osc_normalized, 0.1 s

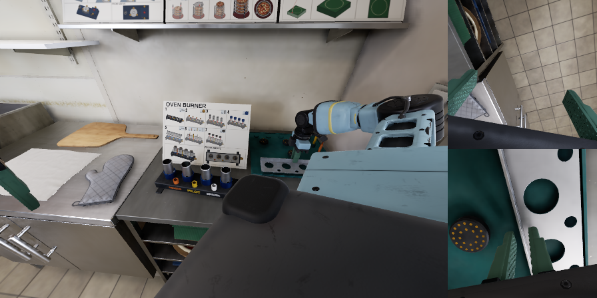R 188 -759 43, 0 0 -100, -50 86 0, 17. L 431 31 340, 0 0 -100, 0 100 0, 110. Base. Head -55 36. Camera 120 -72 537, 46 -66 -59, -82 -57 0

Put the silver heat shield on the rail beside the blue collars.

[0.000, -0.003, -0.018, 0.000, 0.000, 0.000, 0.68, 0.000, 0.000, 0.000, 0.000, 0.000, 0.000, -1.00, 0.000, 0.000, 0.000, 0.000, 0.000]
